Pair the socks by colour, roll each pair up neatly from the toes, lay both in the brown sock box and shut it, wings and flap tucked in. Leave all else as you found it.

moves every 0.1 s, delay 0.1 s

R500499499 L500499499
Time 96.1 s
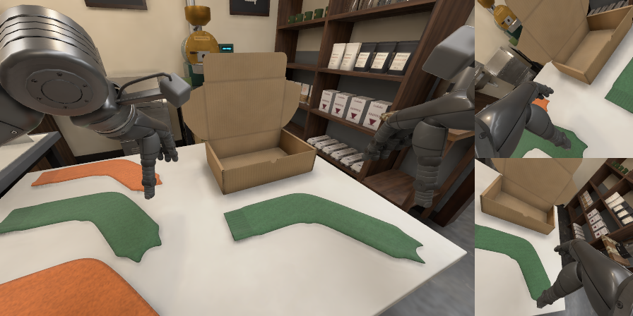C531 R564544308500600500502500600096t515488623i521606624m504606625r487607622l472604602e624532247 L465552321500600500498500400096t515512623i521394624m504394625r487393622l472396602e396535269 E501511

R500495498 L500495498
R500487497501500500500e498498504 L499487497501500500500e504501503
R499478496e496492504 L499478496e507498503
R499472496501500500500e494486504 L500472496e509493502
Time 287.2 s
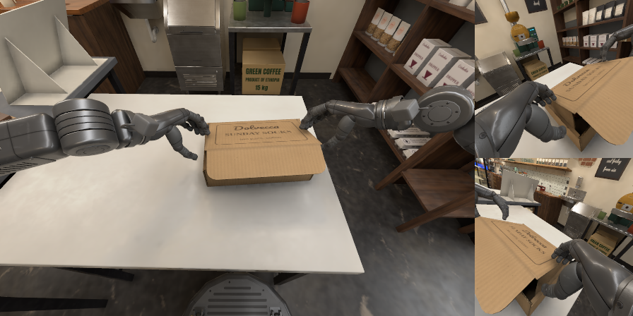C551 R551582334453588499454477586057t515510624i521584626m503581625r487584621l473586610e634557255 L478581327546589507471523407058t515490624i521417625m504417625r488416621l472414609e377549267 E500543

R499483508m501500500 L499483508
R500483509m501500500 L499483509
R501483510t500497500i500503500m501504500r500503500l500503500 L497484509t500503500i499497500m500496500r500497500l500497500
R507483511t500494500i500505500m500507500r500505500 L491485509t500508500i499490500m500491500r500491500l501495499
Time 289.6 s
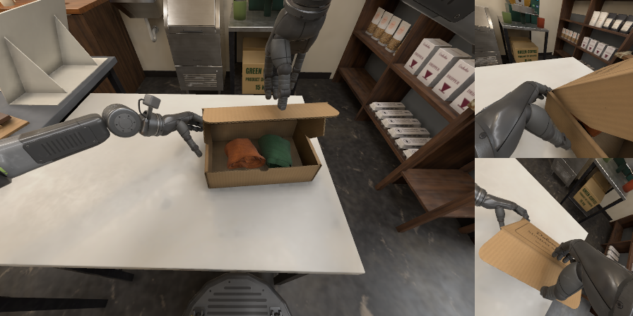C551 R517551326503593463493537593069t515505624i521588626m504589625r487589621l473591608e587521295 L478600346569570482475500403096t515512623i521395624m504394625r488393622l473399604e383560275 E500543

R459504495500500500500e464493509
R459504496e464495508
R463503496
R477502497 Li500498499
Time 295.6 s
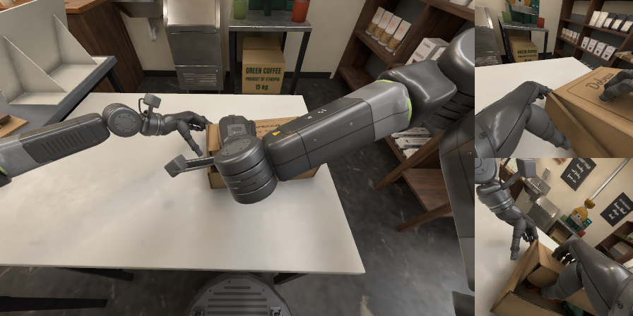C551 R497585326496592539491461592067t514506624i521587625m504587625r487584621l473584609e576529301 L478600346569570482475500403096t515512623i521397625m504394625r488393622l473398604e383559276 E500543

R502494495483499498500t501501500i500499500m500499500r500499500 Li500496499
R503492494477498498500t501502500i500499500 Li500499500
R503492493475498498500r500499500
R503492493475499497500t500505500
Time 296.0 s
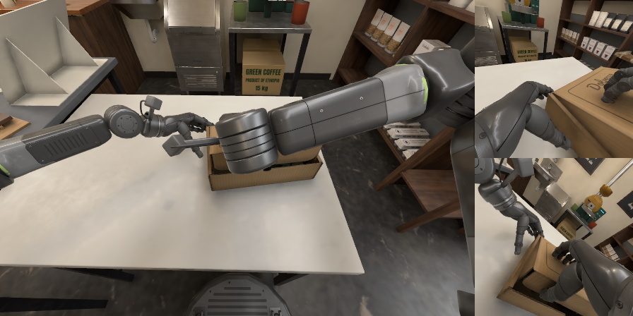C551 R498584324499599513488487598075t515501624i521589625m504592625r487584621l473584609e580527300 L478601346569570482475500403096t515512623i521394624m504394625r488393622l473398604e384560276 E500543

R502494494476499497500t500509501i500496501m500494500
R501497496476499498500t500510501i500495501m500493500r500499500
R501501498476499498500t500507500i500496500
R501505499477500497500
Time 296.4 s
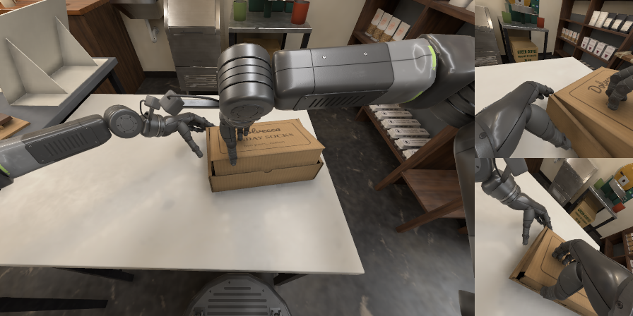C551 R498582321502598480487520597065t515508625i521586626m504589625r487583621l473584609e580529300 L478601346569570482475500403096t515512623i521395625m504394625r488393622l473398604e384560276 E500543

R501509499481500497500t500503500i500499500m500498500r500506500l500503500e491508505
R501511499485500498500t500495500i500505500m500502500l500505500
R501512499489500499500i500506500 L500498499
R501508499494500499500i500505500 L500496499
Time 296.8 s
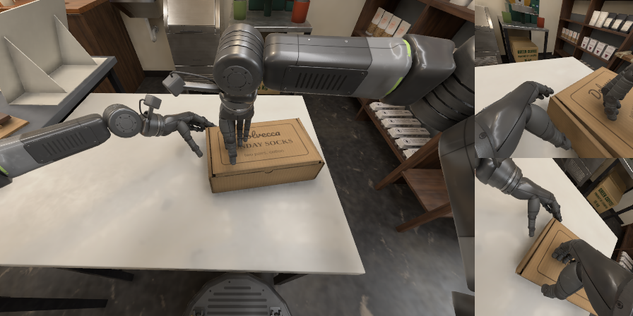C551 R498586320505591459487542590066t515507624i521587625m504588625r487589621l473589609e577532301 L478600346569570482475500403096t515512623i521395625m504394625r488393622l473398604e384559275 E500543

Ri500504500l500502499
Ri500504500
hold
R501499499l500499500
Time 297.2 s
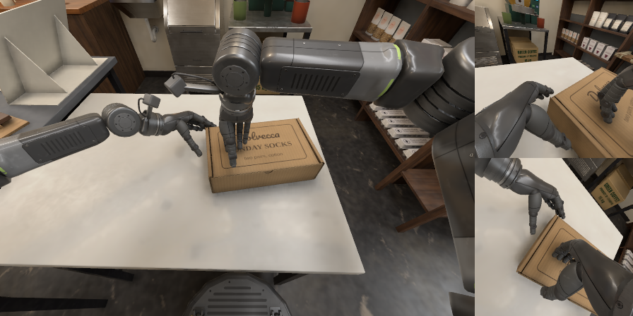C551 R498586320506590457488543589069t515505624i521588626m504589625r487589621l473591608e577532302 L478600346569570482475500403096t515512623i521395625m504394625r488393622l473398604e383559275 E500543

Rl500498501
hold
hold
Rl500502500
R501500500 L494494498501499502500
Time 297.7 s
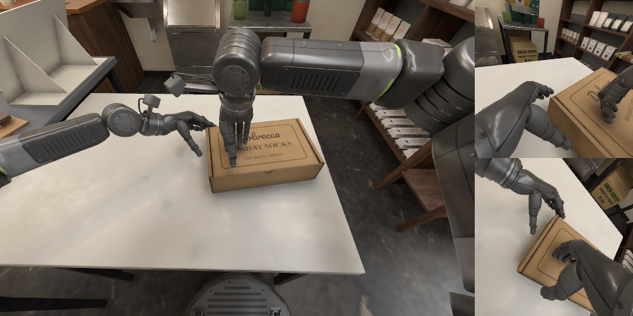C551 R498586320506590457488543589069t515505624i521589626m504589625r487589621l473590609e577532302 L478600346569570482475500403096t515512623i521395625m504394625r488393622l473398604e383559275 E500543

L480485495501496504500
R501501499 L470477491502495507500
Ri500504499 L467473487502494508500
R500501503 L471469481501494509500
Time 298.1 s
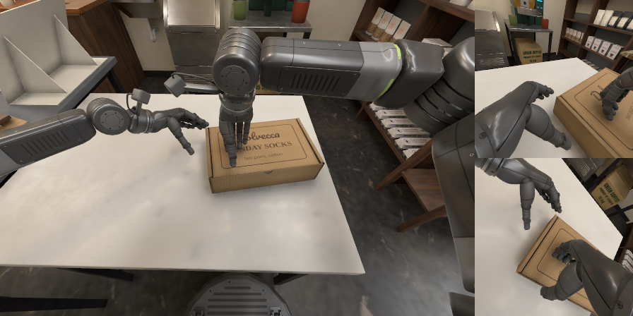C551 R498586320506590457488543589069t515505624i521589626m504589625r487589621l473590609e577532302 L467592343564576488481500402096t515512623i521395625m504394625r488393622l473398604e378554268 E500543

R498501509500501500500 L474465473501493510500
R496501516500502500500 L477461466501493511500
R494500521500503500500i501504500 L479459462501494512500
R493500526500504500500i501505500 L479458461501494512500
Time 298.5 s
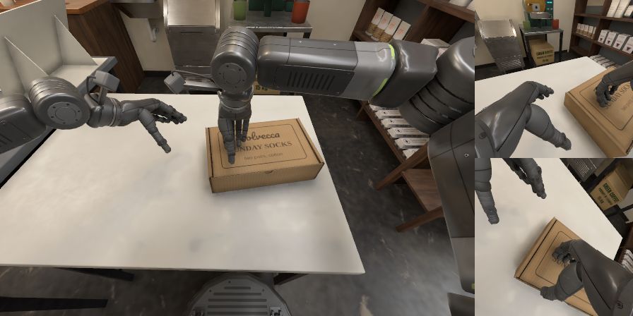C551 R497587325505590457489543590068t515505624i521587625m504589625r487589621l473590609e574533303 L458580333555583494490500401096t515512623i521395625m504394625r488393622l473398604e371547256 E500543

R493501528500504500500 L480458460501494512500
R493501529500504500500 L485467468500495510500
R492501529500504500500 L493482482
R492501530500504500500i500507499 L499495495
